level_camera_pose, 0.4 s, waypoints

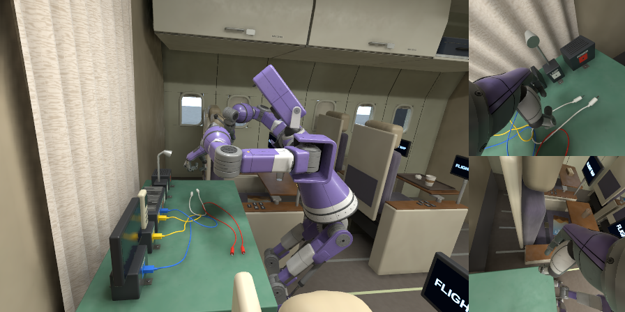R -43 376 1382, -28 93 -25, 34 34 88, 13, tips 15 27 124, 15 67 125, 6 44 74, -10 40 66. L -156 417 1080, 10 99 6, 99 -11 14, 14, tips 17 -25 106, 18 -65 107, 6 -43 74, -10 -41 66. Base. Camera 569, 2 29 96, 100 -6 0
R489594596472593475534534588013t500500500i500500500m500500500r500500500 L461604520510599506599489514014t500500500i500500500m500500500r500500500 B500500500

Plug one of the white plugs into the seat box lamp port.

R489594596471593475534534588013 L466632539500600500593500537012t500497500i500499500m500500501r500500501
